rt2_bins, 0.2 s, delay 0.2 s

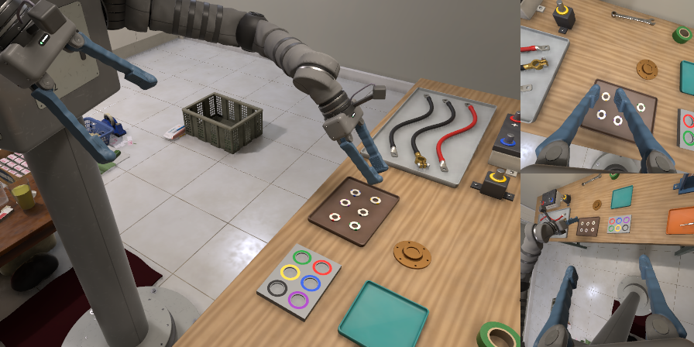R 390 -178 333, 50 35 -79, 5 -93 -38, 124. L 737 159 83, 62 -8 -78, -14 -99 -1, 30. Camera 754 -587 613, -29 74 -60, 94 35 -1

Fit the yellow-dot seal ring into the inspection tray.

0 128 128 128 128 128 128 0 131 127 122 133 153 122 193
